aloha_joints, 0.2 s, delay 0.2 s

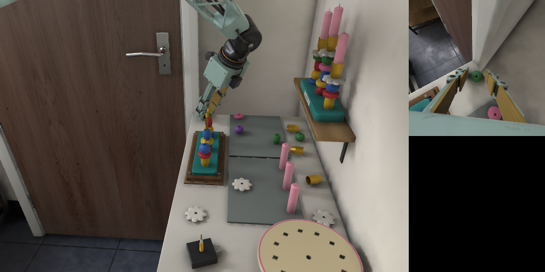R joints -45 69 61 31 58 64, 630 802 31, -35 27 -90, 61 79 0, 55. Torso joints 158. Base. Camera 711 -254 599, -7 84 -54, 100 8 -1
[-0.781, 1.197, 1.069, 0.537, 1.012, 1.117, 0.31, 0.158, 0.000, 0.000, 0.000]

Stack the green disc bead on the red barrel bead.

[-0.781, 1.197, 1.069, 0.536, 1.012, 1.117, 0.18, 0.158, 0.000, 0.000, 0.000]
